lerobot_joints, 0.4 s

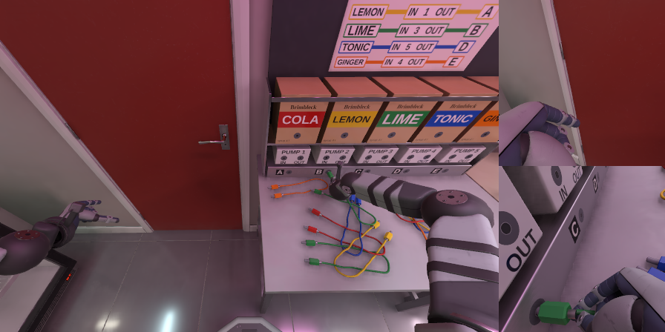R joints 93 40 52 76 36 35 66, 663 -363 32, 83 21 -52, -2 -91 -41, 0, tips 8 47 97, 14 44 101, 5 37 55, -8 34 49. L joints 138 112 66 139 75 30 -1, 406 406 193, 53 -37 -77, -58 -82 -1, 61, tips 13 11 103, 13 -89 104, 5 -37 63, -9 -34 56. Torso joints 812. Base. Head 0 45. Camera 132 -1 648, 71 0 -71, 0 -100 0
{"right_j1.pos": 93.4, "right_j2.pos": 40.1, "right_j3.pos": 51.5, "right_j4.pos": 76.4, "right_j5.pos": 35.7, "right_j6.pos": 34.8, "right_j7.pos": 65.6, "right_grip.pos": 0, "right_thumb_x.pos": 8.1, "right_thumb_y.pos": 46.7, "right_thumb_z.pos": 97.4, "right_index_x.pos": 14.4, "right_index_y.pos": 44.4, "right_index_z.pos": 101.0, "right_middle_x.pos": 5.0, "right_middle_y.pos": 37.3, "right_middle_z.pos": 54.9, "right_ring_x.pos": -7.9, "right_ring_y.pos": 33.6, "right_ring_z.pos": 48.6, "left_j1.pos": 138.4, "left_j2.pos": 111.6, "left_j3.pos": 65.6, "left_j4.pos": 138.5, "left_j5.pos": 75.4, "left_j6.pos": 29.8, "left_j7.pos": -1.5, "left_grip.pos": 75, "left_thumb_x.pos": 12.7, "left_thumb_y.pos": 10.6, "left_thumb_z.pos": 103.2, "left_index_x.pos": 12.8, "left_index_y.pos": -89.0, "left_index_z.pos": 103.8, "left_middle_x.pos": 5.0, "left_middle_y.pos": -36.6, "left_middle_z.pos": 62.7, "left_ring_x.pos": -8.6, "left_ring_y.pos": -33.9, "left_ring_z.pos": 55.6, "t1.pos": 811.7, "forward.pos": 0.0, "left.pos": 0.0, "turn_left.pos": 0.0, "pan.pos": 0.1, "tilt.pos": 45.0}

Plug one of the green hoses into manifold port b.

{"right_j1.pos": 93.3, "right_j2.pos": 38.0, "right_j3.pos": 52.4, "right_j4.pos": 72.9, "right_j5.pos": 35.0, "right_j6.pos": 33.3, "right_j7.pos": 65.0, "right_grip.pos": 0, "right_thumb_x.pos": 19.6, "right_thumb_y.pos": 74.4, "right_thumb_z.pos": 75.6, "right_index_x.pos": 21.4, "right_index_y.pos": 13.4, "right_index_z.pos": 78.0, "right_middle_x.pos": 5.0, "right_middle_y.pos": 37.3, "right_middle_z.pos": 52.9, "right_ring_x.pos": -8.8, "right_ring_y.pos": 34.4, "right_ring_z.pos": 47.7, "left_j1.pos": 138.3, "left_j2.pos": 111.3, "left_j3.pos": 64.9, "left_j4.pos": 138.0, "left_j5.pos": 74.7, "left_j6.pos": 30.1, "left_j7.pos": -1.9, "left_grip.pos": 76, "left_thumb_x.pos": 12.6, "left_thumb_y.pos": 10.3, "left_thumb_z.pos": 103.3, "left_index_x.pos": 13.1, "left_index_y.pos": -89.1, "left_index_z.pos": 104.2, "left_middle_x.pos": 5.1, "left_middle_y.pos": -36.5, "left_middle_z.pos": 62.8, "left_ring_x.pos": -8.6, "left_ring_y.pos": -33.5, "left_ring_z.pos": 56.0, "t1.pos": 812.1, "forward.pos": 0.0, "left.pos": 0.0, "turn_left.pos": 0.0, "pan.pos": 0.1, "tilt.pos": 45.0}
